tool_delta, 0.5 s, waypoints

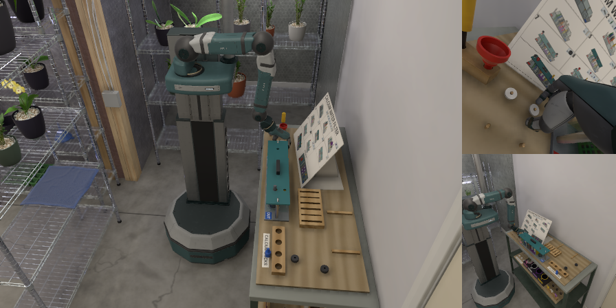R 226 1208 1522, 2 100 -1, 98 -3 -21, 20, tips 15 22 125, 16 72 125, 6 43 75. Base. Camera 1236, -2 63 77, 100 3 0

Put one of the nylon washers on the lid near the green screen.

R500500500500500500491t500507500i500494500m500500500 B500500500
